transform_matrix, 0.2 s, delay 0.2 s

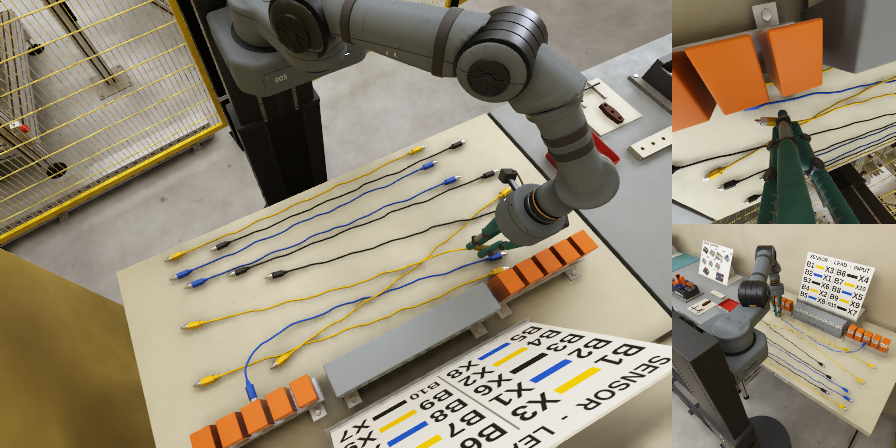R 563 237 914, -15 -18 -97, 50 -86 8, 19. Base. Camera 730 -166 1683, -42 17 -89, 44 90 -4
matrix: 0.850 0.504 -0.152 0.563 0.478 -0.860 -0.180 0.237 -0.222 0.080 -0.972 0.914; gripper: 0.019
base: 0.000 0.000 0.000

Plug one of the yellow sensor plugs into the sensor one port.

matrix: 0.947 0.232 -0.222 0.561 0.218 -0.972 -0.088 0.237 -0.236 0.035 -0.971 0.936; gripper: 0.010
